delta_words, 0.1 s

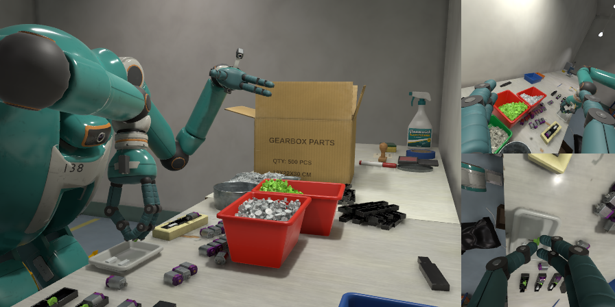R -173 266 786, 5 96 -29, 99 -10 -14, 0, tips 0 -9 146, 12 10 147, -12 4 146. L 27 0 1153, 21 7 -97, -94 -27 -22, 126, tips 0 75 145, 12 -74 147, -12 -74 147. Camera 316, 0 16 99, 100 0 0

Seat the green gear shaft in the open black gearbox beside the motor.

R right 12 up 5 away 28 tipaway 1 cw 1 tipright 2t500503499i500496498m500501500 L right 0
